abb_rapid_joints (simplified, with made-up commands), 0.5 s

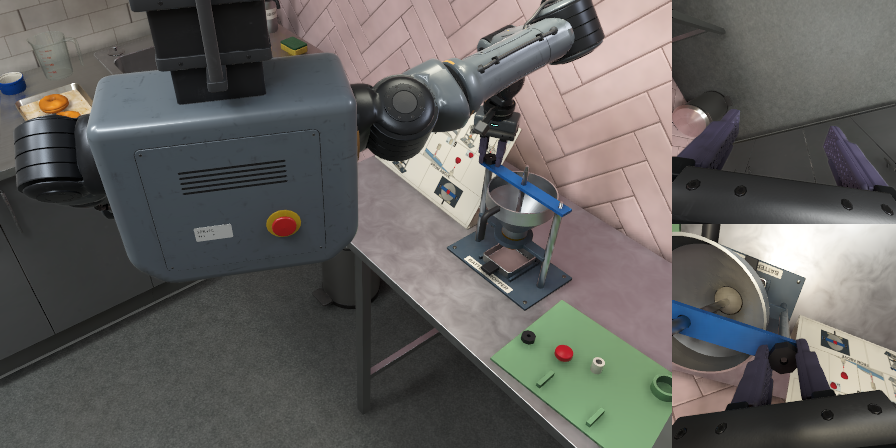R joints -56 111 24 87 -56 13 139, 417 -576 271, 0 0 -100, 56 83 0, 29. L joints 39 -2 -4 61 3 -100 2, 636 205 232, 0 0 -100, 0 100 0, 94. Torso joints 670. Base. Camera -749 -36 1159, 75 -10 -66, -17 -99 -3
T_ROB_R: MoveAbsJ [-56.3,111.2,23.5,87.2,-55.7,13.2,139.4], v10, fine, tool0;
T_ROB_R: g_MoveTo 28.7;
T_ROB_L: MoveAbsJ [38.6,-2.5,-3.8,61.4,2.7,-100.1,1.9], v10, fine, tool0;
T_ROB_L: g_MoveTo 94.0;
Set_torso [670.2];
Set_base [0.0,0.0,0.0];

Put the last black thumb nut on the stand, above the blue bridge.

T_ROB_R: MoveAbsJ [-56.2,111.3,23.4,87.1,-55.7,13.3,138.7], v10, fine, tool0;
T_ROB_R: g_MoveTo 45.7;
Set_base [0.1,0.1,0.0];
